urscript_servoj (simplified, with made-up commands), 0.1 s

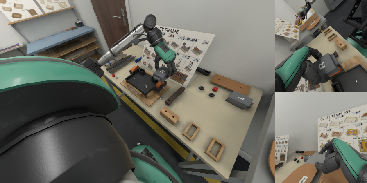R joints -21 56 28 109 137 -42 -28, 471 -323 944, 25 84 -47, 90 -2 44, 17, tips 15 24 124, 15 69 126, 7 43 74, -10 40 66, -21 39 60. L joints 47 60 -23 100 103 -94 -61, 457 272 927, 0 -1 -100, 1 100 -1, 53, tips 15 -11 124, 24 -79 125, 7 -79 125, -10 -43 56, -22 -42 51. Torso joints 207. Base. Head 47 44. Camera 128 58 1250, 36 53 -77, 72 -68 -13
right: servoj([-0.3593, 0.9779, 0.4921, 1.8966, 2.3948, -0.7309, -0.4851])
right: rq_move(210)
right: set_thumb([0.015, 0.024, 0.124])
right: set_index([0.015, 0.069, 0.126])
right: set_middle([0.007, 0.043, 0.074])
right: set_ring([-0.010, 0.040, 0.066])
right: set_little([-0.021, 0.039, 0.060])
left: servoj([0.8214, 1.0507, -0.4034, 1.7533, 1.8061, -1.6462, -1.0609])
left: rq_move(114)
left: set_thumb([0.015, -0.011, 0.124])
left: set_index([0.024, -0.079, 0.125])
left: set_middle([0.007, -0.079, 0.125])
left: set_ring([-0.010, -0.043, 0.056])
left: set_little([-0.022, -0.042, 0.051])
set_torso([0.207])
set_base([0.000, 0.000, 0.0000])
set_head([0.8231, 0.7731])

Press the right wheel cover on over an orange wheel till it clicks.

right: servoj([-0.3584, 0.9778, 0.4915, 1.8952, 2.3956, -0.7319, -0.4859])
right: set_index([0.015, 0.069, 0.125])
right: set_middle([0.006, 0.043, 0.074])
right: set_little([-0.021, 0.039, 0.059])
left: servoj([0.8228, 1.0498, -0.4042, 1.7534, 1.8053, -1.6470, -1.0597])
left: rq_move(153)
left: set_thumb([0.017, -0.035, 0.120])
left: set_index([0.023, -0.067, 0.124])
left: set_middle([0.006, -0.067, 0.123])
left: set_ring([-0.010, -0.042, 0.056])
